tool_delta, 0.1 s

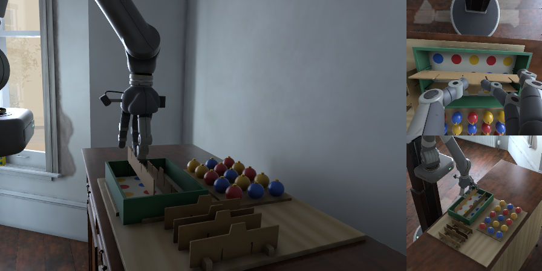R -164 187 790, -3 100 4, -41 -5 91, 25, tips 0 -25 176, 30 101 174, 0 24 178, -30 94 177. Base. Camera 1277, 1 17 99, 100 -5 0

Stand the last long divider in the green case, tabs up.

R500502505504500500485t500508498i500500500m500487497r500500500 B500500500
